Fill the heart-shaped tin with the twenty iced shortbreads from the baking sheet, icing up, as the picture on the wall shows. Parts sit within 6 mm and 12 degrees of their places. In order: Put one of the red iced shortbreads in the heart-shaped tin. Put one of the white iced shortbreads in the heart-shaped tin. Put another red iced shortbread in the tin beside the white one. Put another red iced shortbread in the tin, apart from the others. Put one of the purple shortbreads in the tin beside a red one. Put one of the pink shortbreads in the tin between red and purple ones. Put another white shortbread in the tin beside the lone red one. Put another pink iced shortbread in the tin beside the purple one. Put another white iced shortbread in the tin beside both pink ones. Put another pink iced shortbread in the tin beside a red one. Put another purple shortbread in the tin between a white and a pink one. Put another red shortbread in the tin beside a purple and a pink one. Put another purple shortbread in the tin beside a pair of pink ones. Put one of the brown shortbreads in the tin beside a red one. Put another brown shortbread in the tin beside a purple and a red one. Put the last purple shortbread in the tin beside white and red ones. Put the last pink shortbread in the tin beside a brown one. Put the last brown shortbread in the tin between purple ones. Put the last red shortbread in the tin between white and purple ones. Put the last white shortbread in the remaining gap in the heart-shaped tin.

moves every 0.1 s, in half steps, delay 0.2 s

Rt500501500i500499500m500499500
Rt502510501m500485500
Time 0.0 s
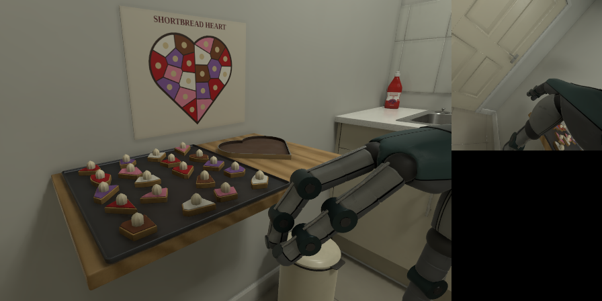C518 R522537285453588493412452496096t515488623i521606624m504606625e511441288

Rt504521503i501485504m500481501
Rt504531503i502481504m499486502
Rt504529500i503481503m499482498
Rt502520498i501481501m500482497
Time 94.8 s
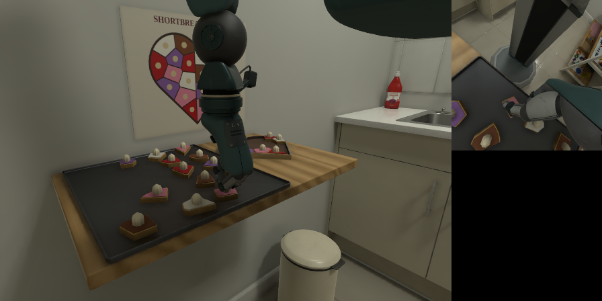C518 R497552355466580549546560434000t555536619i520544618m505540564e495404347

R500520500t500501500
R500514500t500501500
hold
hold
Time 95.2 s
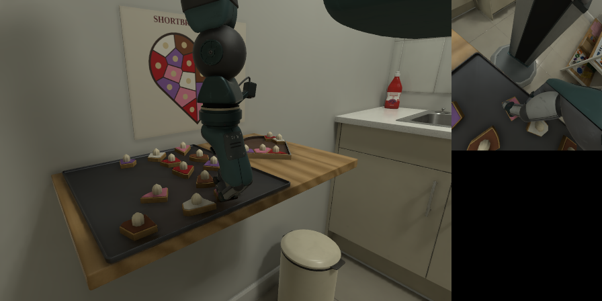C518 R497556355466580549546560434000t555535619i520544618m505540564e492408347

hold
Rt496498501
hold
Rt496500501
Rt496502501
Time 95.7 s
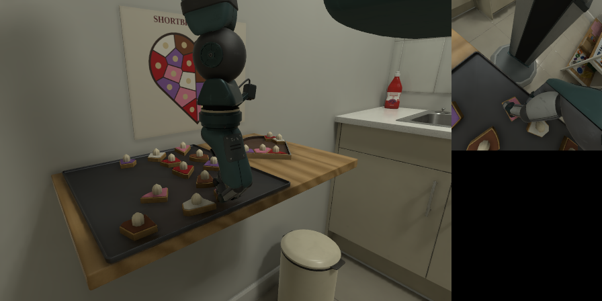C518 R497556355466580549545560434000t553535619i520543618m505540564e492409347

Rt496502501
Rt496502501
Rt496501501i500499500
hold
Rt497502501
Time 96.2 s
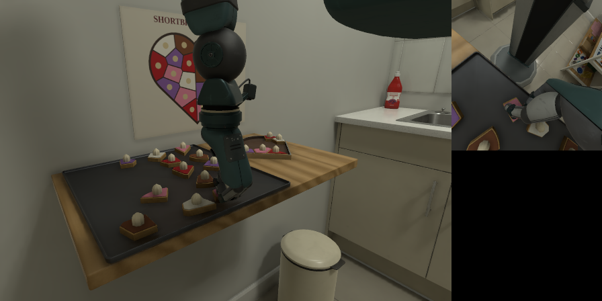C518 R497556355466580549545560434000t548536621i520544618m505540564e492409347

Rt497503500
Rt497504500
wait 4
R500498500
R500494500
R500486500
R500478500
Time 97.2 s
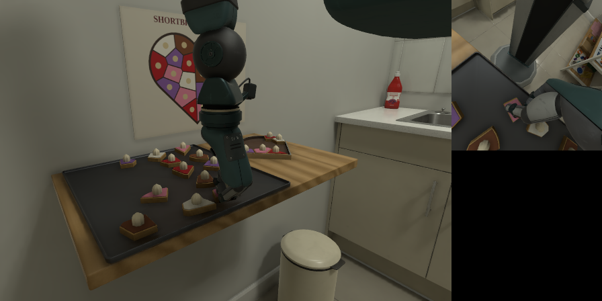C518 R497556355466580549546560434000t547537621i520543618m505540564e492409347

R500468500
R501462502
R503466508500508500500
R504472518500520500500
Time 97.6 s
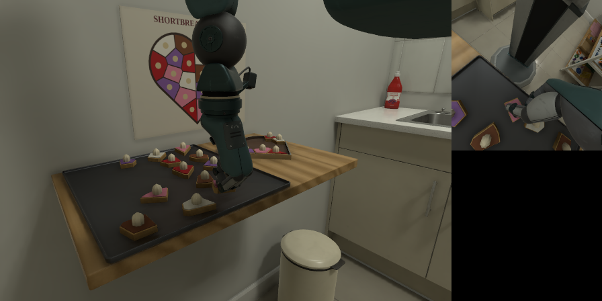C518 R497551354466580549546560434000t547537621i520543618m505540564e494404347

R505480532500538500500
R507488545500552500500
R509496557500564500500
R509498564500574500500
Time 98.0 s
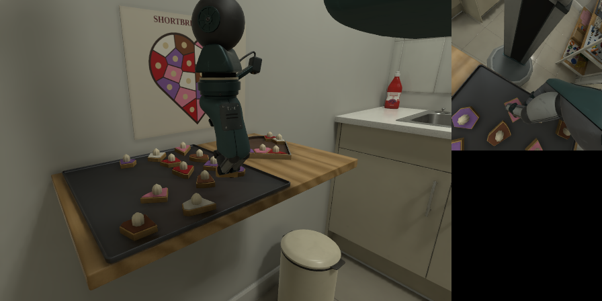C518 R498545360476580555531560427000t547537621i520543618m505540564e499398349

R509500567500576500500
R510500568500576500500
R510500568500576500500
R510500571500576500500
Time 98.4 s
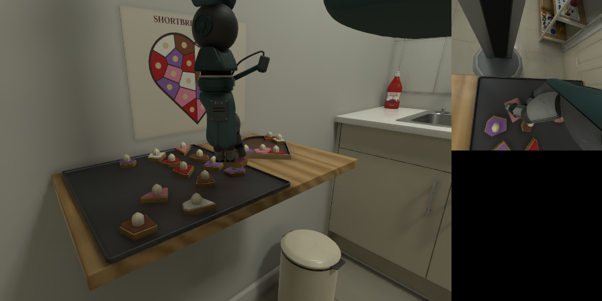C518 R501545373508580560489560421000t547537621i520543618m505540564e504398359

R510500571500576500500
R511500573501576502500
R511500573501576502500
R514500573500576500500
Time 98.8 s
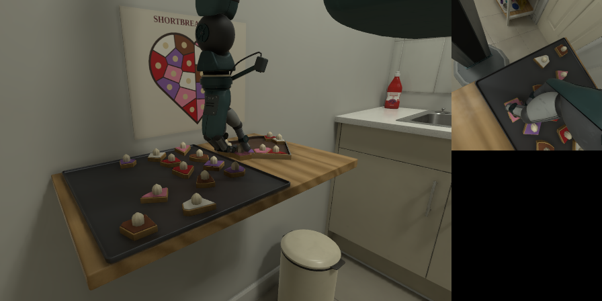C518 R505545388539580546448560439000t547537621i520543618m505540564e510399370

R515500574500576500500
R514498576500576500500
R515498574500576500500
R517500573501576502500
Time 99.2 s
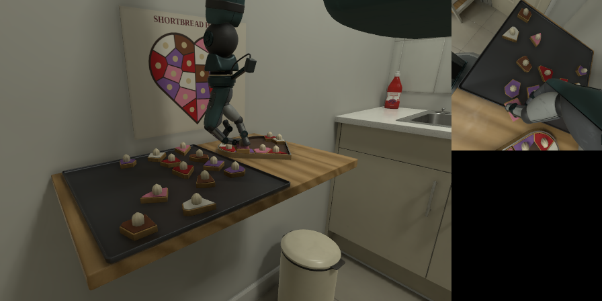C518 R508545403558580517424560477000t547537621i520543618m505540564e517402380

R518500575501576502500
R518500575500576500500
R519500576500576500500
R521500572500574500500
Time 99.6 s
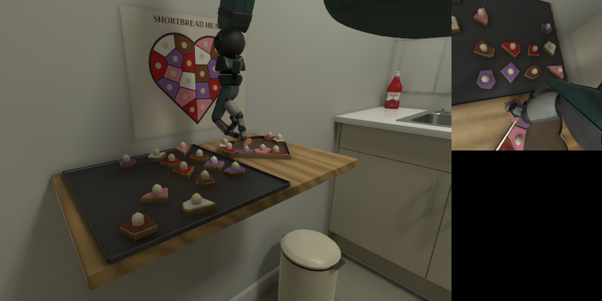C518 R512545418558580483423560522000t547537621i520543618m505540564e525406389

R519502564501566502500
R516506553503556500500
R511512537500540500500
R507516522500524500500
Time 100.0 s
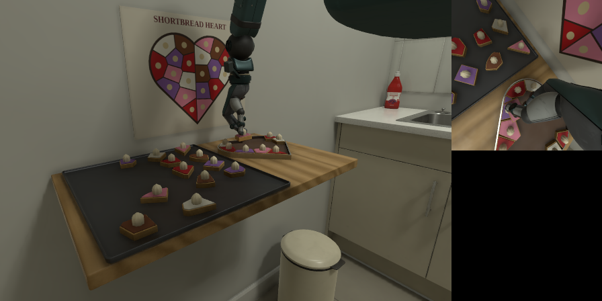C518 R515545432542580457444560557000t547537621i520543618m505540564e532411396

R503510510
R500502503503504500500
hold
R500500500500500500500
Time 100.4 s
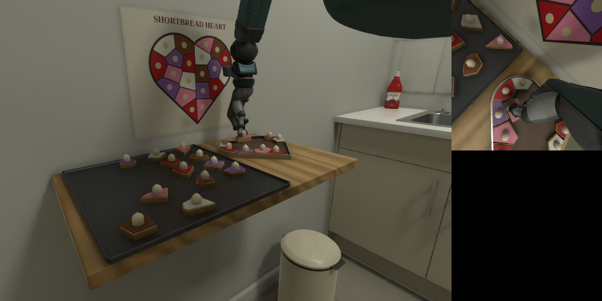C518 R517548436534580451454560565000t547537621i520543618m505540564e534416399

hold
hold
R499506498500492500500
R496514498500488500500
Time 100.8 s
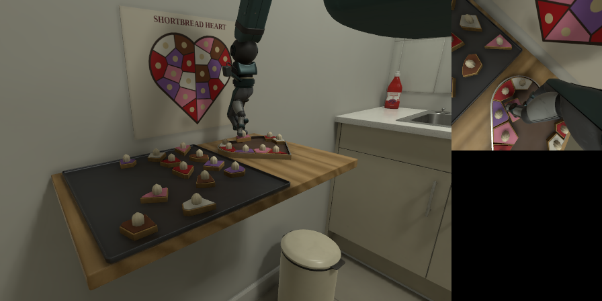C518 R516548436534580451455560566000t547537621i520543618m505540564e534416399

R497522500500490500500
R500526500
R500524500500500500500
R500520500
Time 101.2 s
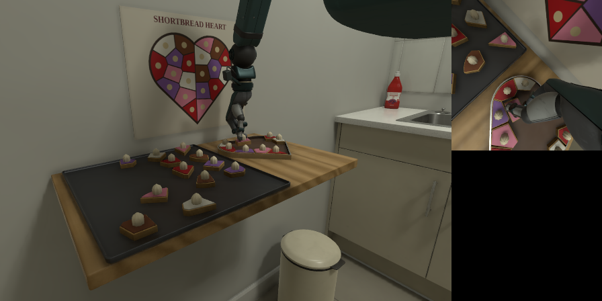C518 R516550436537580453451560563000t547537621i520543618m505540564e534418399

R499516498
R498512497
R498508497
R500506497
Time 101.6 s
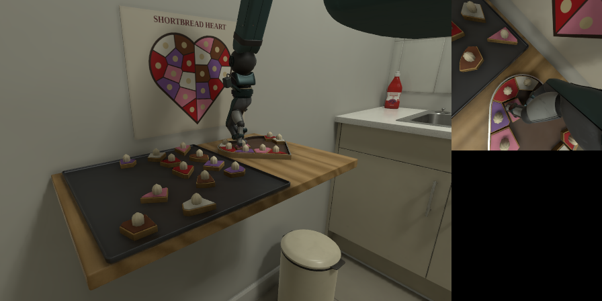C518 R516555436537580453451560563000t547537621i520543618m505540564e533422400

hold
hold
hold
Rt503499499
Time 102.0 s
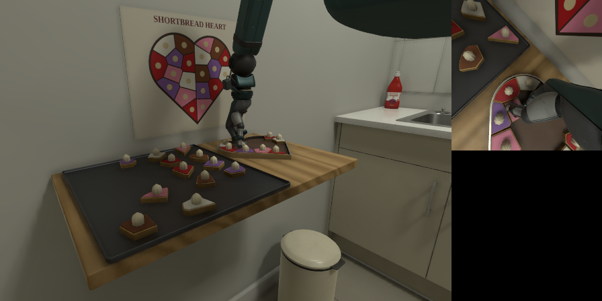C518 R516556435537580453451560563000t547537621i520544618m505540564e533422400

hold
Rt503499499
Rt503499499
Rt503499499
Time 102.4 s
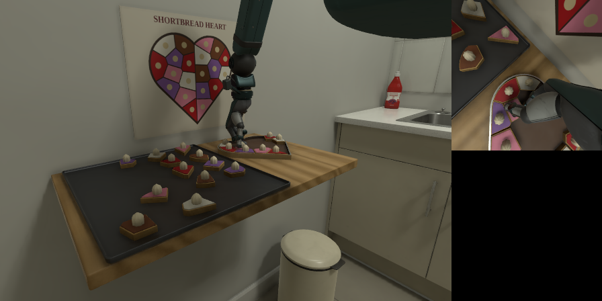C518 R516556435537580453451560563000t550536620i520543618m505540564e533422400

Rt503499499
Rt502499499
Rt503499499
Rt502498499
Rt502498499
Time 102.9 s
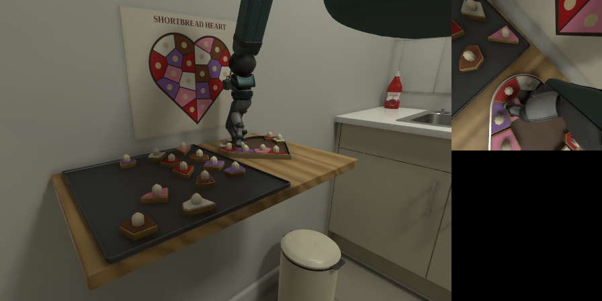C518 R516556435537580453451560563000t554535619i520543618m505540564e533422400

hold
Rt501498500
Rt506496498
R501498502t504495499
R502496503t501496500
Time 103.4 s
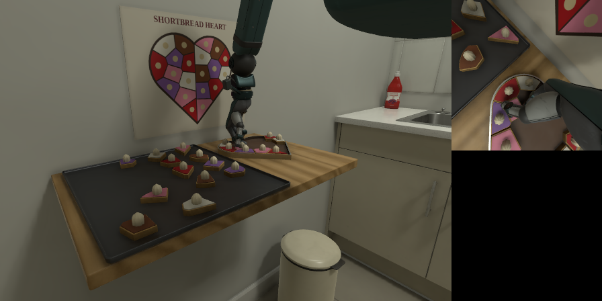C518 R516556435537580453451560563000t557533618i520543618m505540564e533422400

R502488503t498497501
R501480502
R502470499t498499501
R499466498
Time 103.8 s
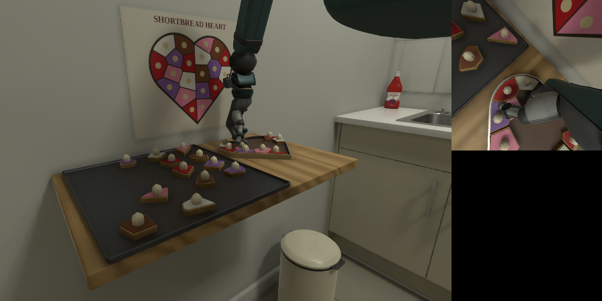C518 R516554436537580453451560563000t559528617i520543618m505540564e533422400

R489472493500506500500
R476482486500512500500
R456490476500520500500
R435492469500530500500
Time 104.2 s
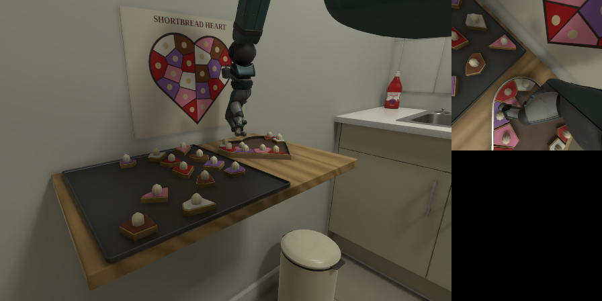C518 R515548434536580452453560565000t558527618i520543618m505540564e533416398

R419496465499538498500
R406500462499544498500
R400500464500546500500
R399500465500546500500
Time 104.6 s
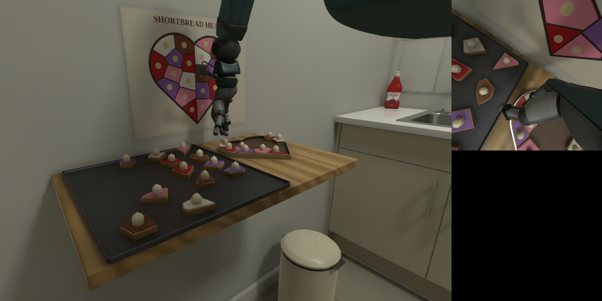C518 R500547427523580444469560573000t558527618i520543618m505540564e527415394

R396500467500544500500
R395500473501544502500
R404504478501540502500
R418506483500534500500
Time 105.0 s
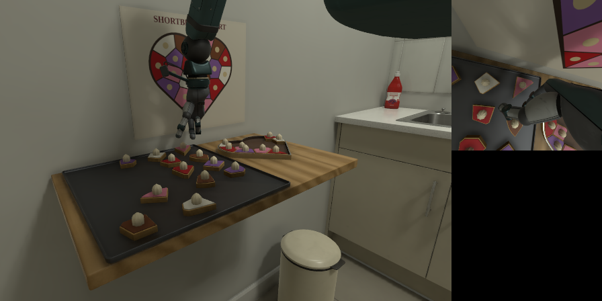C518 R477547420504580440495560579000t558527618i520543618m505540564e515417388

R441514490500524500500
R463518496500516500500
R483512498
R494504499
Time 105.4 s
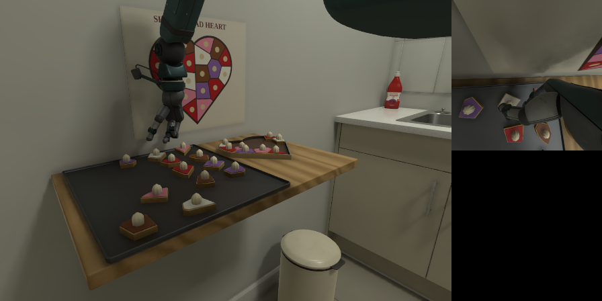C518 R461549417492580440512560579000t558527618i520543618m505540564e508423383

R500500500501500502500
hold
hold
Rt500486500
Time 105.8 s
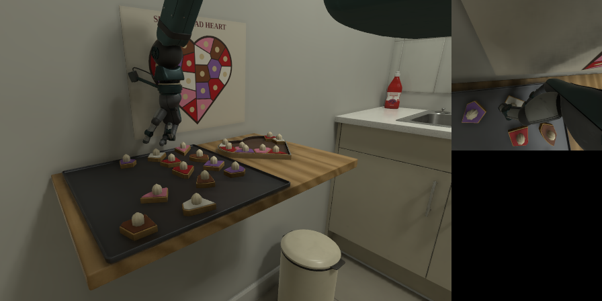C518 R459550417489580441514560579000t558527618i520543618m505540564e506425383

Rt499501500
Rt497513500
hold
hold
Rt500504500
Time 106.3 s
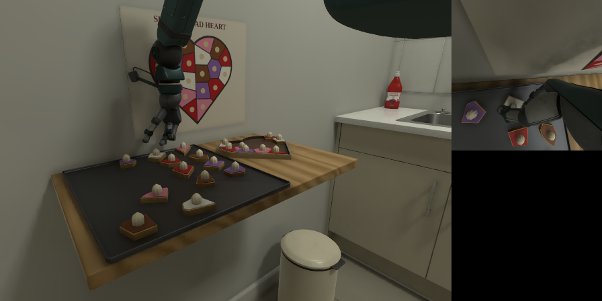C518 R459550417489580441514560579000t557527618i520543618m505540564e506425383

hold
Rt500500501
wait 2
Rt500499500
hold
Rt500498500
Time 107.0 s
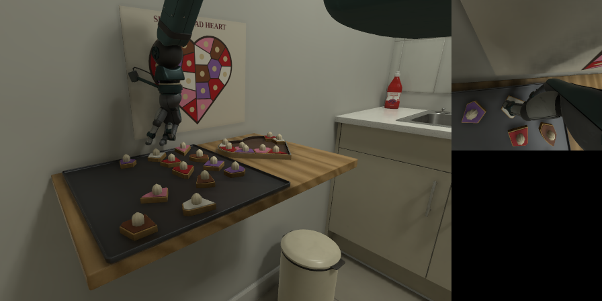C518 R459550417489580441514560579000t555536619i520543618m505540564e506425383

R500508500
R500516500
R500522500
R500524500
R500520500
R500514500
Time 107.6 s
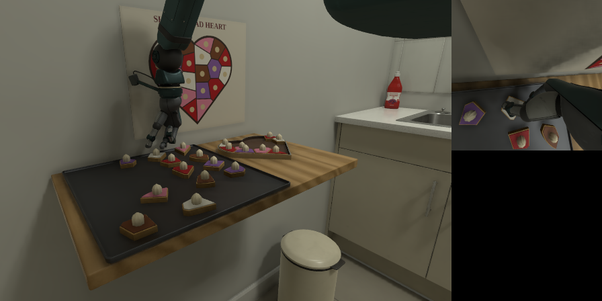C518 R459553417489580441514560579000t555535619i520543618m505540564e506428383

hold
hold
hold
Rt496498501i500501500
